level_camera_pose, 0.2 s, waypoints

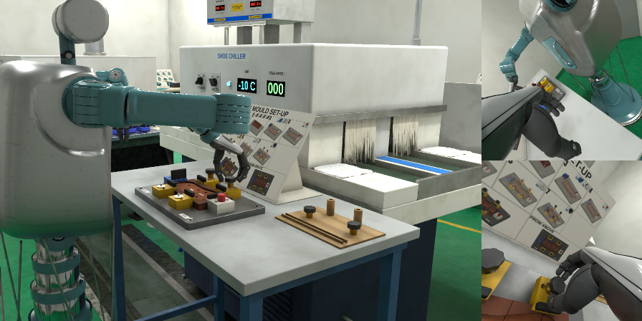R -30 359 1326, 0 100 0, 97 0 23, 39, tips 15 20 124, 24 74 125, 6 74 126. L -432 289 1635, 0 100 0, -40 0 92, 64, tips 15 -7 124, 21 -87 126, 4 -86 125. Base. Camera 442, 0 23 97, 100 -1 0
R493590581500600500597500523039t500500500i500500500m500500500 L392572659500600500460500592064t500500500i500500500m500500500 B500500500

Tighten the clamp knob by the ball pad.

R493590581500600500575500567039m500501500 L392572658500600500460500592065
